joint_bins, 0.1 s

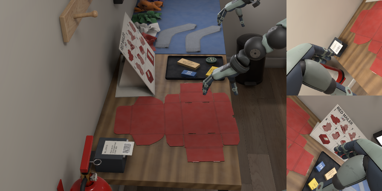R joints 151 39 54 104 66 -13 -28, 514 -220 368, 0 0 -100, 100 0 0, 81, tips 13 -10 103, 18 89 104, 3 90 105, -11 90 102. L joints 165 -14 -30 113 -33 -18 2, 498 258 341, 0 0 -100, -100 0 0, 81, tips 13 10 103, 18 -89 104, 3 -89 105, -11 -90 102. Torso joints 715. Base. Camera 405 1396 1105, 25 -78 -57, -96 -27 -5

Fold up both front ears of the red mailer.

128 128 128 129 128 128 128 255 128 128 128 128 128 128 128 128 128 128 128 128 129 128 128 129 128 128 128 255 128 128 128 128 128 128 128 128 128 128 128 128 128 143 111 136
